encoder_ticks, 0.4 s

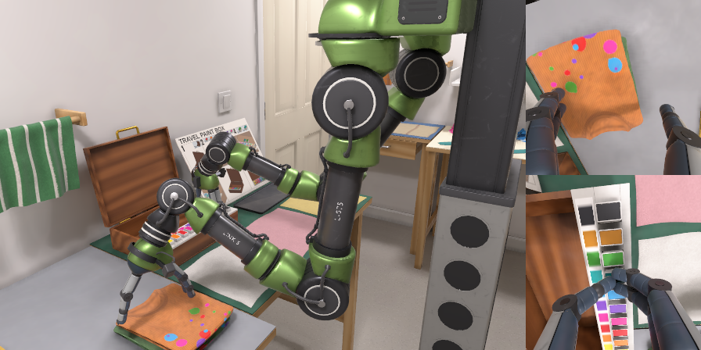R joints -25 25 92 -17 -79 -157, 619 -1 95, 1 -1 -100, -100 1 -1, 0, tips 0 -6 142, 12 6 144, -12 7 144. L joints 20 -1 127 -29 -97 -141, 419 400 98, 0 0 -100, 34 94 0, 126, tips 0 75 145, 12 -74 147, -12 -74 147. Torso joints 585. Base. Camera -167 873 640, 52 -78 -34, -84 -54 -2
1758,2327,3092,1854,1146,266,0,0,-6,142,12,6,144,-12,7,144,2275,2039,3494,1712,946,439,126,0,75,145,12,-74,147,-12,-74,147,585,0,0,2048

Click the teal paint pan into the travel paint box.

1758,2326,3097,1854,1141,265,15,0,-20,145,12,19,146,-12,19,146,2274,2035,3498,1718,949,431,123,0,68,145,12,-66,147,-12,-66,147,585,0,0,2048
